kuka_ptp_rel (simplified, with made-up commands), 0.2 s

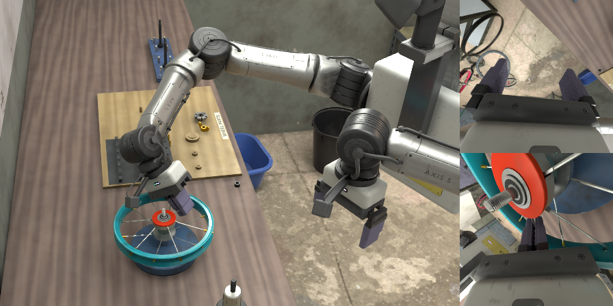R joints 106 44 -120 80 -36 75 -4, 562 -243 935, -27 54 -79, 32 -73 -61, 2. L joints 122 32 -98 94 118 -97 62, 500 136 1140, 0 0 -100, 0 -100 0, 94. Torso joints 224. Base. Camera 1157 561 1830, -54 -60 -60, -77 64 5

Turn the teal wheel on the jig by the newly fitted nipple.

R: PTP_REL {A1 -0.05, A2 -0.05, A3 0.03, A4 -0.05, A5 0.15, A6 0.03, A7 0.17}
R: GRIP(9.2)
